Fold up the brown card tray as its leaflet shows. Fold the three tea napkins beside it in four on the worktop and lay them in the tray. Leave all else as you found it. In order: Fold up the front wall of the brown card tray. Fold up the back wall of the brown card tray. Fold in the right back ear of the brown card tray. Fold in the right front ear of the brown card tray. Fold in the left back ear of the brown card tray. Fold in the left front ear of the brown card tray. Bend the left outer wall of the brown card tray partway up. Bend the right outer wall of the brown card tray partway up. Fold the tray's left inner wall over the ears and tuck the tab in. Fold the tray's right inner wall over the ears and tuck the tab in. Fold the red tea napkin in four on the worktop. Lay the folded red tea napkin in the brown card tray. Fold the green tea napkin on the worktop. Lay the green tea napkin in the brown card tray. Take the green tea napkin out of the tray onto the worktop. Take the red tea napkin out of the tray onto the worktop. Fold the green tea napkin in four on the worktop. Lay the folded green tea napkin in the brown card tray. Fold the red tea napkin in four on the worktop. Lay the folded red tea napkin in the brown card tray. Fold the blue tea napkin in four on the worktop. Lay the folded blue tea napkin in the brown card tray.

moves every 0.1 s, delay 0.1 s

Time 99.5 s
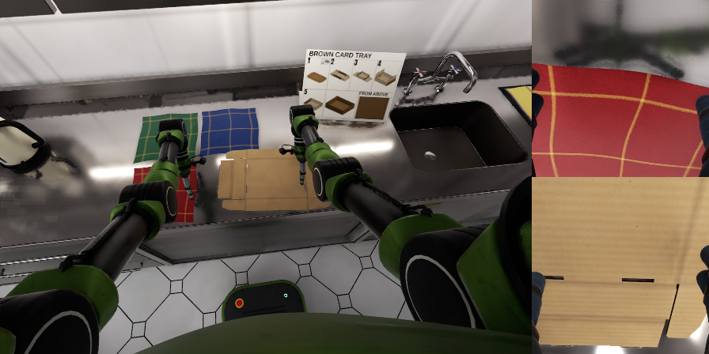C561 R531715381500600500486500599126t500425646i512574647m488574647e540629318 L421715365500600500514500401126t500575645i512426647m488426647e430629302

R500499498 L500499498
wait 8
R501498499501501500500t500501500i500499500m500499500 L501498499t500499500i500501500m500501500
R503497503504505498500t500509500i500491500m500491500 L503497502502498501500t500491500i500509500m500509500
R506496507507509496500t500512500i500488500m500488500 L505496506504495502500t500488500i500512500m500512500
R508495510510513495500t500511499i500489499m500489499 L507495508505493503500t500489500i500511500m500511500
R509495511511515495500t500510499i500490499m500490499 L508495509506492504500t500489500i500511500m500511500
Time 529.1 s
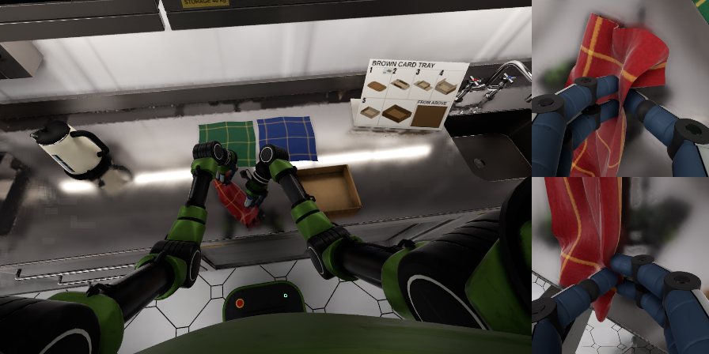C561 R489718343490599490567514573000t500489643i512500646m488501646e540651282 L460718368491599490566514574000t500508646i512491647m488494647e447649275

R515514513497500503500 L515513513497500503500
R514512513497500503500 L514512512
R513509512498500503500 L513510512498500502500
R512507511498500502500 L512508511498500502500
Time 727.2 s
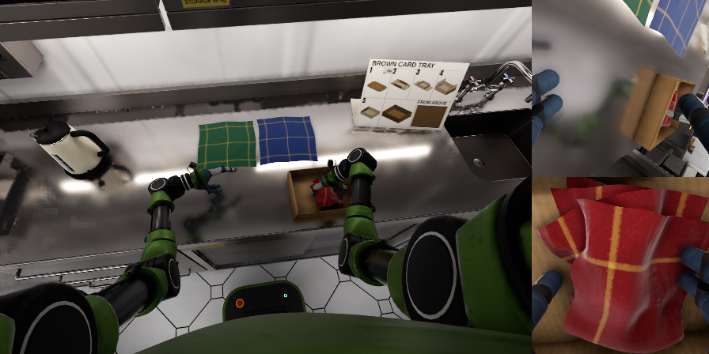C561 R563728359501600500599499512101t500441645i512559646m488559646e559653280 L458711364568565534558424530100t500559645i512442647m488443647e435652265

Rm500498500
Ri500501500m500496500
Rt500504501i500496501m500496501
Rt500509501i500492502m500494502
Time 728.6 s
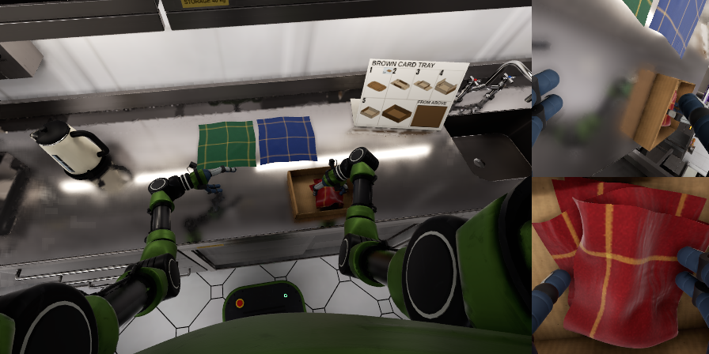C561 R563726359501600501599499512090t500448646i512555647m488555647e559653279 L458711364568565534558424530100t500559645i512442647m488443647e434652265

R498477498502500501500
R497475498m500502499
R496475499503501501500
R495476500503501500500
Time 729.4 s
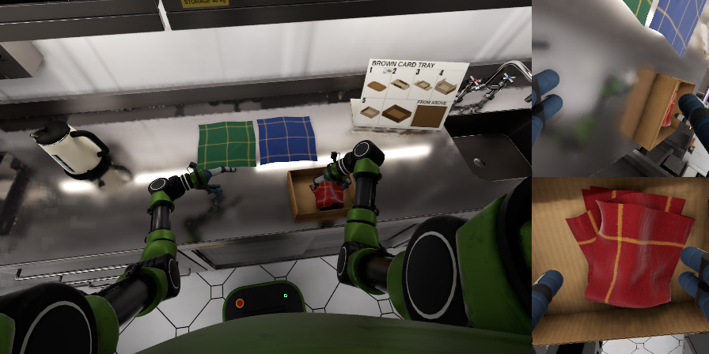C561 R561713359500600506599500510100t500441646i512558647m488558646e557654274 L458711364568565534558424530100t500559645i512442647m488443647e434652265

R497492500
hold
R500498499
hold
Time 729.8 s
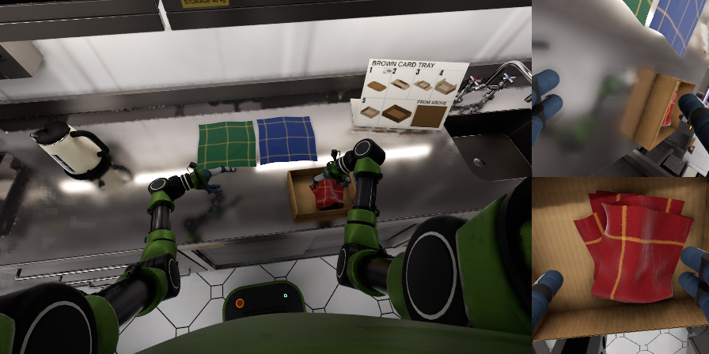C561 R560710360499600507600500509100t500441646i512558647m488558646e557655273 L458711364568565534558424530100t500559645i512442647m488443647e434652265

hold
R501500494t500503499i500496499m500494500
R503501489499500499500t500510499i500489499m500487500
R504503483t500511500i500488500m500487500
R505504481t500511500i500494500m500494500
R506506480499500499500t500505500i500494500m500496500
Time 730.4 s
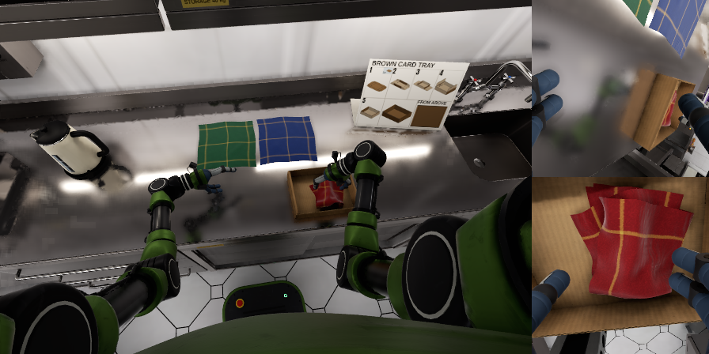C561 R561711357499600506600500509082t500449645i512549646m488547646e557655271 L458711364568565534558424530100t500559645i512442647m488443647e434652265

R506508479i500497500m500497500
R506511480498500499500t500511499i500490500m500489500
R505512483t500504500i500497500m500497500
R503514487498500500500t500499500i500501500m500502500
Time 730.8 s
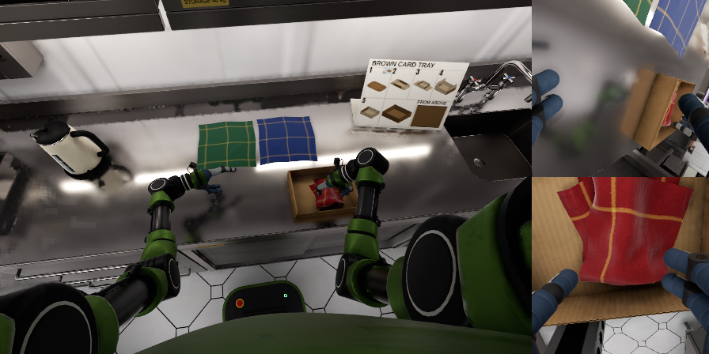C561 R563713352500600505600499509068t500457645i512542646m488541646e556656267 L458711364568565534558424530100t500559645i512442647m488443647e434652265

R502516490498500500500i500503500m500504500
R501518493498500500500
R501520495498500499500
R501520497498500499500
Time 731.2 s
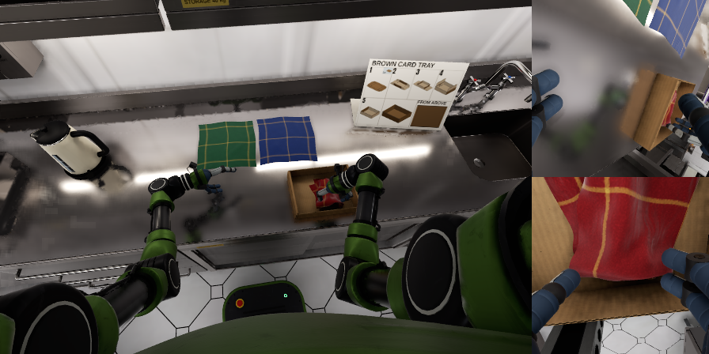C561 R563718348500600503600499509069t500456645i512542646m488542646e555656265 L458711364568565534558424530100t500559645i512442647m488443647e434652265

R500519497
R500518498498500500500
R500516498
R500511499
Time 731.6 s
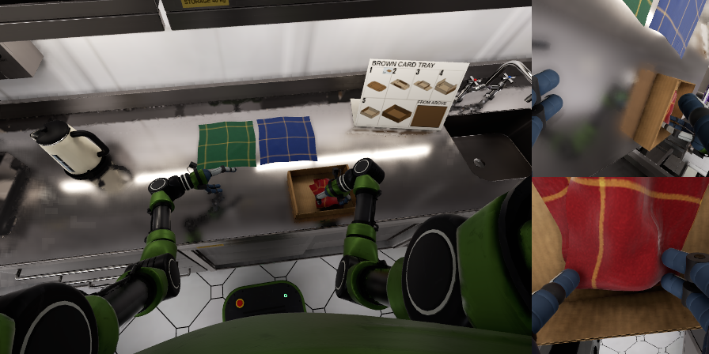C561 R564724347501600501600499509069t500456645i512542646m488542646e556656266 L458711364568565534558424530100t500559645i512442647m488443647e434652265

hold
hold
hold
R500500498
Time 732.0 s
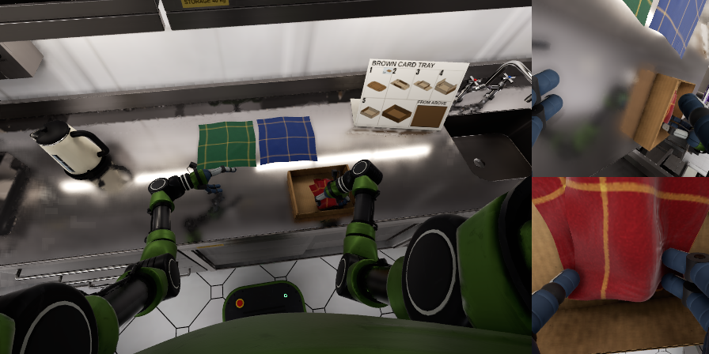C561 R564727347501600500600499509070t500456645i512542646m488543646e556656267 L458711364568565534558424530100t500559645i512442647m488443647e434652265

Rm500501500
hold
hold
R500500499
R500501499
Rm500500501
hold
R500501499
hold
Rm500499500
hold
Rm500498500
Ri500501501
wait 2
Rm500498500
Rt500495501i500505500m500502500
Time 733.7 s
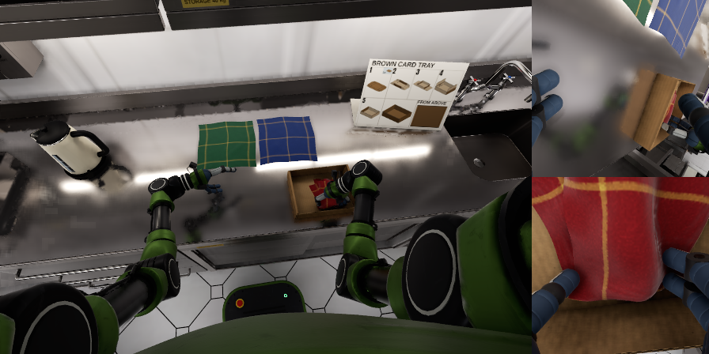C561 R564728347501600500600499509070t500456645i512543647m488544647e556656267 L458711364568565534558424530100t500559645i512442647m488443647e434652265

R499501499t500487500i500516499m500512499
Rt500485500i500521498m500518499
R499501499i500519498m500518499 L500499499
Ri500513498m500513499
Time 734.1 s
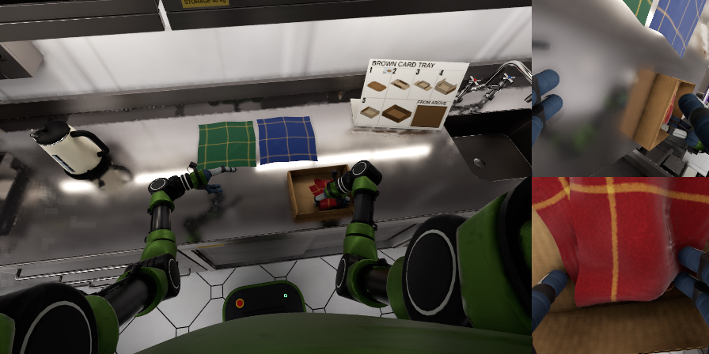C561 R564728347501600500600499509098t500443646i512559646m488557646e556656267 L458711364568565534558424530100t500559645i512442647m488443647e434652265

Ri500500501m500505499
Ri500494501m500497500
R499499499i500493501m500495501
Rm500495501
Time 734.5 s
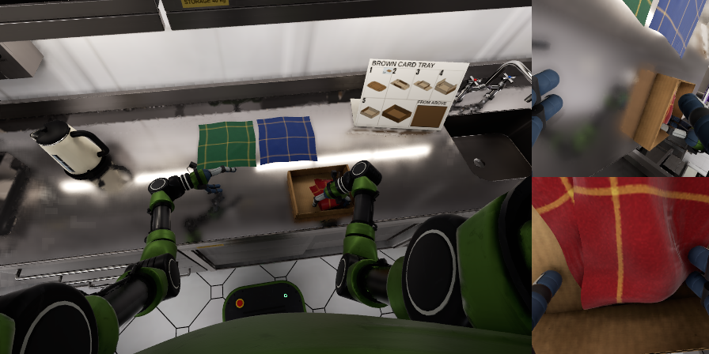C561 R563728347501600500600499509105t500440646i512562646m488563646e556656267 L458711364568565534558424530100t500559645i512442647m488443647e434652265

hold
hold
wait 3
R500494499
R500487499
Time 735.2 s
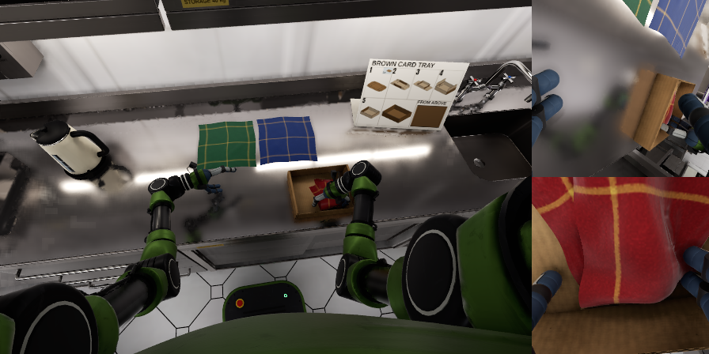C561 R563728347501600500600499509103t500440646i512560646m488560647e556656267 L458711364568565534558424530100t500559645i512442647m488443647e434652265

R500481500501500501500
R500477501
R499475502502500501500
R498474504502500501500
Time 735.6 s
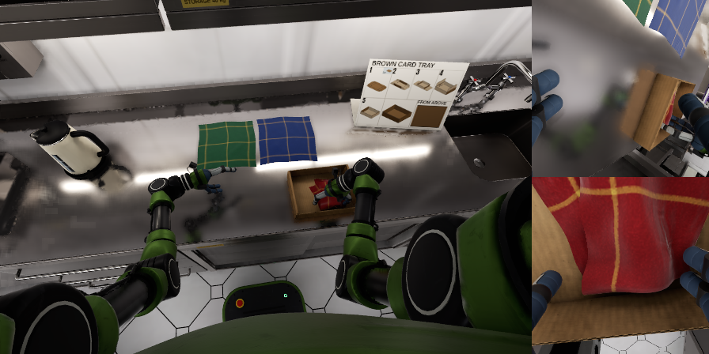C561 R563723347500600501600500509102t500440646i512560646m488559647e556656266 L458711364568565534558424530100t500559645i512442647m488443647e434652265

R496473507503500501500
R494472511503500500500
R491472515504501500500
R488473518504501500500
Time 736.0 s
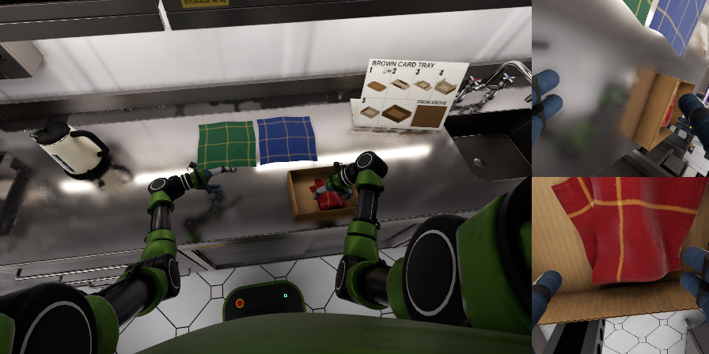C561 R562714350500600504600500509102t500440646i512560646m488559647e556656266 L458711364568565534558424530100t500559645i512442647m488443647e434652265

R485475521504501501500
R484478522504501501500
R484481523504501500500
R484484523504502500500
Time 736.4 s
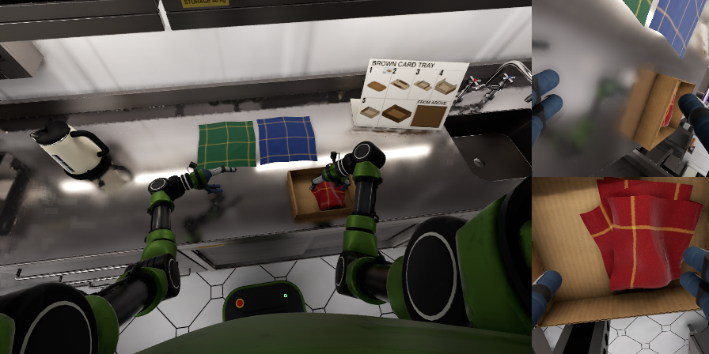C561 R557707357499600508600500507102t500440646i512560646m488559647e556655269 L458711364568565534558424530100t500559645i512442647m488443647e434652265

R485487521
R486490519503502501500
R490493513
hold
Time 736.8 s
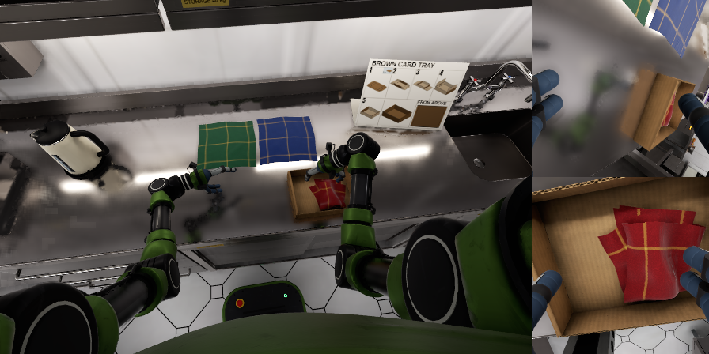C561 R553703364500599511600500506102t500440646i512560646m488559647e556655273 L458711364568565534558424530100t500559645i512442647m488443647e434652265

R498498502501500500500
hold
hold
R497499497t500504500i500495500m500496500 L499499504500500503500
R493499496t500512500i500488500m500488500 L499499510500501507500
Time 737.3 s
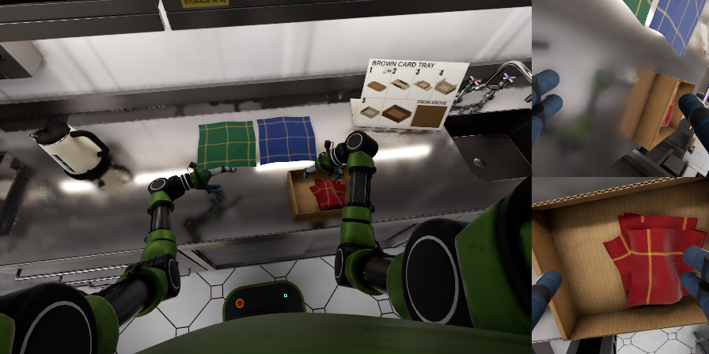C561 R552703365499599512600500505102t500440646i512559646m488559647e556654274 L458711364568565534558424530100t500559645i512442647m488443647e434652265

R490499494t500512500i500488500m500488500 L498498515499501510500
R488499494499499500500t500511500i500488500m500488500 L498498518499501512500
R487499493t500512500i500488500m500488500 L497498519499501513500
R486499492t500504500i500497500m500497500 L497498521499501515500
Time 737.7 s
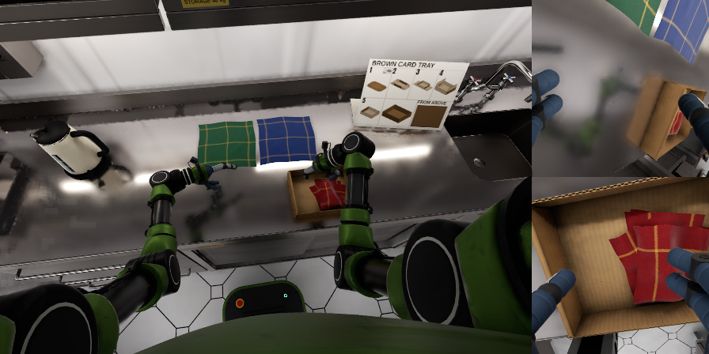C561 R549702364499599512600500506074t500454646i512545646m488545647e555655273 L457711369561572533565430530100t500559645i512442647m488443647e434651267

R484499491t500514498i500489499m500489499 L498498522500502516500
R482499491499499500500t500501500i500499500m500499500 L498498523500502518500
R481499490t500513498i500489499m500489499 L498497524501503519500
R480500489t500498500i500500501m500500501 L497497524501503521500
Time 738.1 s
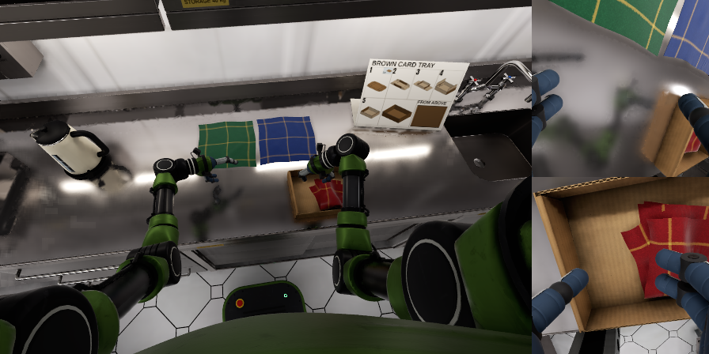C561 R544702361499599511600500506057t500463645i512538646m488537646e554655271 L456711376549581531577443529100t500559645i512442647m488443647e435649272

R479500489499499500500 L497497524502503522500
R478499489t500495501m500503500 L497498524503503522500
R478499489499499500500i500501500 L498499522504504522500
R478499489 L498501521505505521500
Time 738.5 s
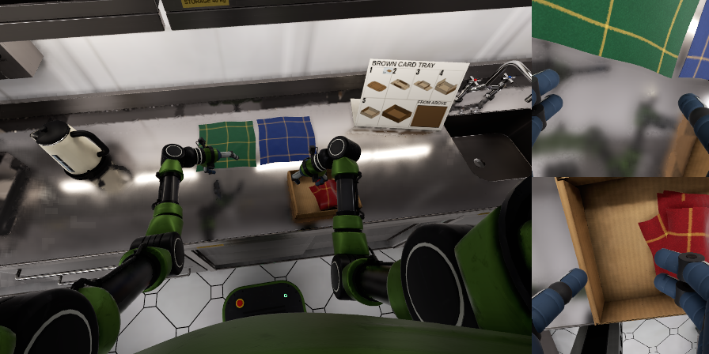C561 R537702358500600510600500507057t500463645i512537647m488537647e553656268 L455711384530590532589462525100t500559645i512442647m488443647e436647278

R479499489 L499504518505505520500
R480499490499499500500 L499507516505505519500
R482499491 L499510513505505518500
R483499492 L499512512505505516500
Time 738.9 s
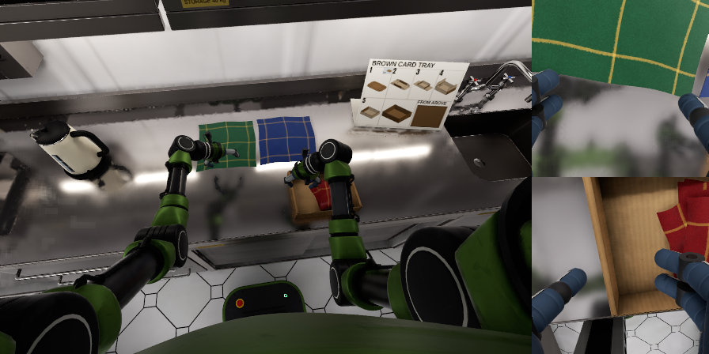C561 R531702355500600509600500508058t500462645i512537647m488537646e552656266 L454713390512593535596481519100t500559645i512442647m488443647e438645282

R485499492499500500500 L499513510505505515500
R486499492 L499513508505504513500
R488499493 L500512507504504512500
R489499493 L500511506504504510500
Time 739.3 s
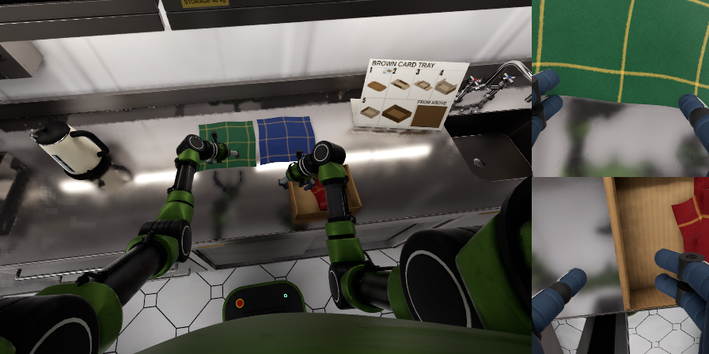C561 R526702353500600508600499508058t500462645i512537647m488537646e552656264 L453717393499592539599496513100t500559645i512442647m488443647e441643285

R492500495 L500507504503503508500
hold
hold
L500500499
